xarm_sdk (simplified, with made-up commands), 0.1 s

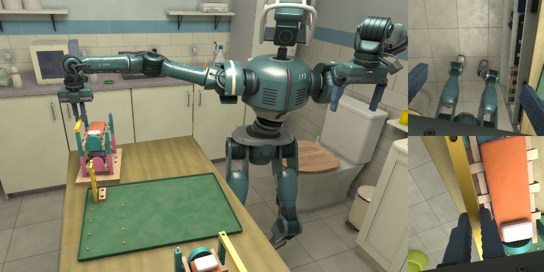R 129 -804 229, 0 1 -100, -9 100 1, 12. L 477 62 406, 0 0 -100, 0 -100 0, 110. Base. Camera 1202 -458 691, -88 11 -45, 11 99 4
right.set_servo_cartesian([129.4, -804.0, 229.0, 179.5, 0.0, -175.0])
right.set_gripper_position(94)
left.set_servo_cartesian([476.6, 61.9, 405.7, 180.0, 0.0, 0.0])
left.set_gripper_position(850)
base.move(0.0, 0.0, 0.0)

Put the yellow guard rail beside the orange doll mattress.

right.set_servo_cartesian([129.4, -803.9, 220.4, 179.5, -0.1, -174.9])
right.set_gripper_position(0)
left.set_servo_cartesian([476.6, 61.7, 405.7, 180.0, 0.0, 0.0])
base.move(0.1, 0.0, 0.0)
